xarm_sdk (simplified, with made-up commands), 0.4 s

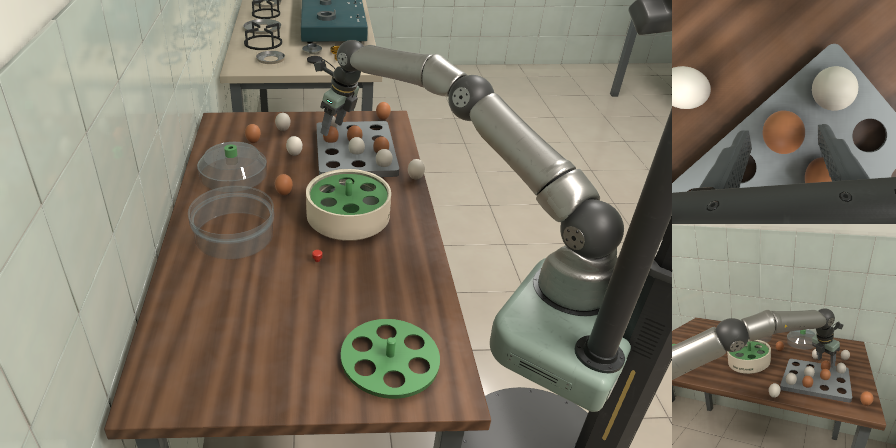R 799 -133 66, 27 2 -96, 8 -100 0, 62. Base. Camera -155 1086 872, 49 -64 -60, -79 -61 0
arm.set_servo_cartesian([798.6, -132.9, 65.5, 180.0, -15.8, 4.5])
arm.set_gripper_position(478)
base.move(0.0, 0.0, 0.0)

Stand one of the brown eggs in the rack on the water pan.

arm.set_servo_cartesian([801.8, -132.7, 39.3, 179.9, -15.8, 4.5])
base.move(-0.1, 0.1, 0.0)
